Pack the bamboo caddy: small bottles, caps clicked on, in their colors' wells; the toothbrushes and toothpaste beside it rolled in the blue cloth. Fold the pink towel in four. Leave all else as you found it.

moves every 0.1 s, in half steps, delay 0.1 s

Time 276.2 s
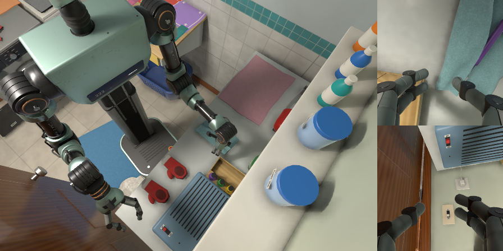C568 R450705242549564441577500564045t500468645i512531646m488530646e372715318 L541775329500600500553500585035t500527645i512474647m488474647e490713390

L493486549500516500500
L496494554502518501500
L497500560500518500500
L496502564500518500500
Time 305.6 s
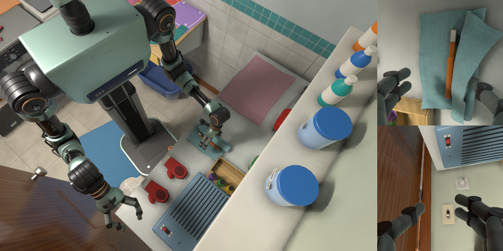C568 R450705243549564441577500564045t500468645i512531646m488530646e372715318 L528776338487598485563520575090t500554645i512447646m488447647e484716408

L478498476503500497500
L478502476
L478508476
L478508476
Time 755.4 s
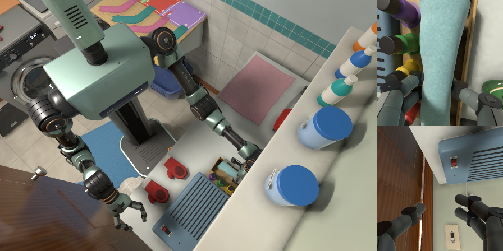C568 R448735240549564441577500564045t500468645i512531646m488530646e371744316 L563774289487598484561521576015t500517645i512484646m488484646e517715358

L497508500
L497508503
L497508503
L499508502
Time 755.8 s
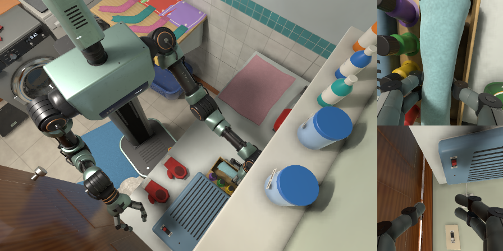C568 R448735240549564441577500564045t500468645i512531646m488530646e371744316 L562777289487598484561521576015t500517645i512484646m488484646e517715358

L499508502
L497508503
L496508502
L497508500
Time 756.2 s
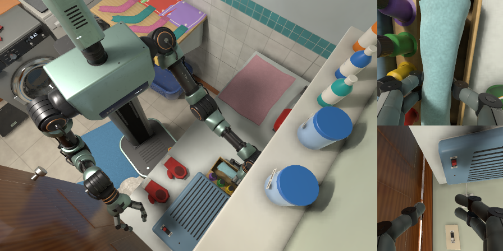C568 R448735240549564441577500564045t500468645i512531646m488530646e371744316 L562779289487598484561521576015t500517645i512484646m488484646e517714357

L499508502
L499506502
L497504503
hold
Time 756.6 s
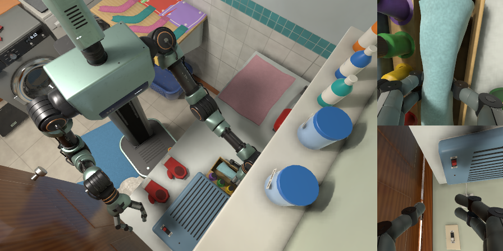C568 R448735240549564441577500564045t500468645i512531646m488530646e371744316 L562781289487598484561521576015t500517645i512484646m488484646e517714357

hold
hold
hold
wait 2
L500496503
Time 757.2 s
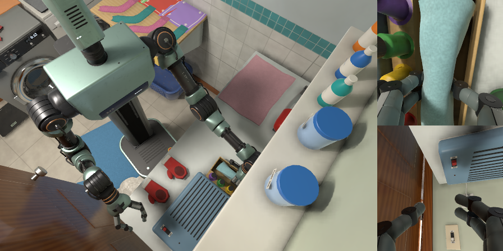C568 R448735240549564441577500564045t500468645i512531646m488530646e371744316 L562782289487598484561521576015t500517645i512484646m488484646e517714357

hold
hold
L497498503
Lt500484493i500511496m500513496
Lt500492497i500506498m500507498
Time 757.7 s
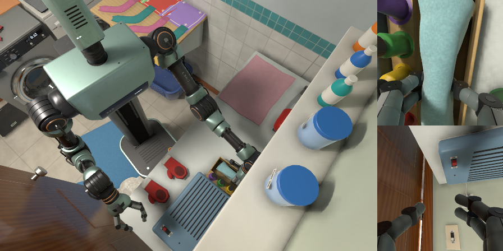C568 R448735240549564441577500564045t500468645i512531646m488530646e371744316 L562782289487598484561521576015t500517645i512484646m488484646e517714357

Lt500502500i500498500m500498500
L499496504t500505501i500495501m500496501
Lt500508501i500492501m500493501
L501496506t500508501i500493501m500493501
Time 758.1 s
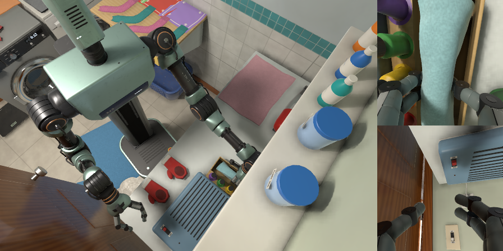C568 R448735240549564441577500564045t500468645i512531646m488530646e371744316 L562782289487598484561521576020t500519645i512482646m488482646e517714357

L501496506t500510500i500494500m500494500
L501496506t500509500i500497500
L502494507t500511500i500496500m500496500
L502492507t500509500m500497500
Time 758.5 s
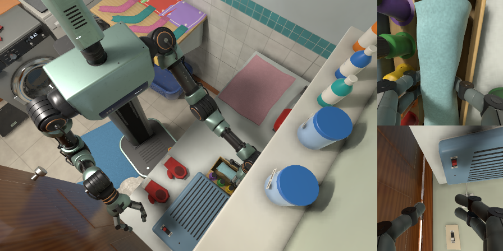C568 R448735240549564441577500564045t500468645i512531646m488530646e371744316 L562781289487598484561520576034t500526645i512475647m488475647e517714357

L501492506t500510500i500496500m500496500
L499492504i500497500
L500490503t500509500i500495500m500495500
L502488504
